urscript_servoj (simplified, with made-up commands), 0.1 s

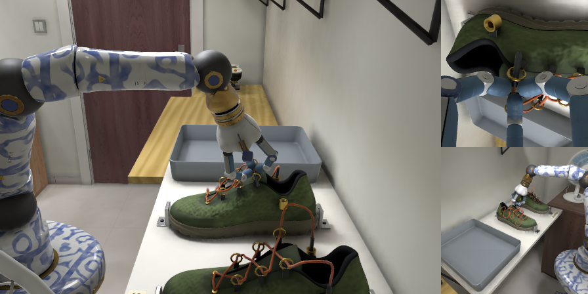R joints 43 28 65 80 -12 64 -152, 595 88 1221, 31 33 -89, -94 24 -24, 9, tips 0 -13 133, 11 7 133, -10 6 133. Torso joints 572. Base. Camera 642 -643 1567, -15 92 -37, 99 17 1
servoj([0.7537, 0.4812, 1.1353, 1.3937, -0.2058, 1.1148, -2.6446])
rq_move(239)
set_thumb([0.000, -0.013, 0.133])
set_index([0.011, 0.007, 0.133])
set_middle([-0.010, 0.006, 0.133])
set_torso([0.572])
set_base([0.000, 0.000, 0.0000])

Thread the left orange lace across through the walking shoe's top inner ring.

rq_move(229)
set_thumb([0.000, -0.015, 0.133])
set_index([0.013, 0.007, 0.133])
set_middle([-0.012, 0.007, 0.133])
set_base([0.000, 0.000, 0.0001])
